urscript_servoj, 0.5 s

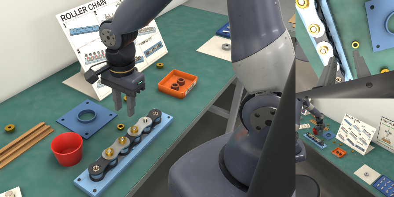R joints -28 30 108 0 43 94, 376 170 97, -1 -1 -100, 91 41 -1, 34. Torso joints 505. Base. Camera -181 417 593, 69 -40 -61, -50 -87 0
servoj([-0.4906, 0.5291, 1.8777, 0.0026, 0.7473, 1.6405])
rq_move(177)
set_torso([0.505])
set_base([0.000, 0.000, 0.0000])

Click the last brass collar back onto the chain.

servoj([-0.4577, 0.6719, 1.8061, 0.0094, 0.6730, 1.5924])
set_base([0.000, 0.000, -0.0003])
